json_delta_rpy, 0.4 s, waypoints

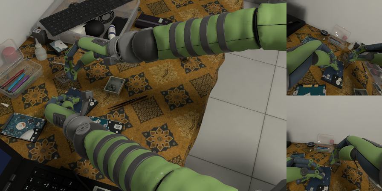R 932 12 802, 46 31 -83, 87 -36 34, 0, tips 15 38 146, 23 47 144, 7 53 144. L 915 59 759, 23 -79 -57, -95 -30 4, 0, tips 15 -32 146, 21 -50 144, -1 -33 81. Camera 531 489 1453, 24 -58 -78, -92 -38 0

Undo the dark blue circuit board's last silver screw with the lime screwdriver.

{"right": {"position": {"x": 1.3, "y": 4.6, "z": 0.7}, "rotation": {"roll": 1.9, "pitch": 0.4, "yaw": -17.8}, "grip": 0.01, "thumb": {"thumb_x": 0.5, "thumb_y": 18.8, "thumb_z": -2.5}, "index": {"index_x": -1.6, "index_y": -5.0, "index_z": -2.1}, "middle": {"middle_x": -1.3, "middle_y": -16.0, "middle_z": -8.9}}, "left": {"position": {"x": -0.8, "y": 0.3, "z": -2.8}, "rotation": {"roll": 0.3, "pitch": 0.0, "yaw": -0.1}, "thumb": {"thumb_x": -3.0, "thumb_y": 0.3, "thumb_z": -1.0}, "index": {"index_x": 0.6, "index_y": 0.1, "index_z": 0.0}, "middle": {"middle_x": 0.7, "middle_y": -0.9, "middle_z": 0.5}}}
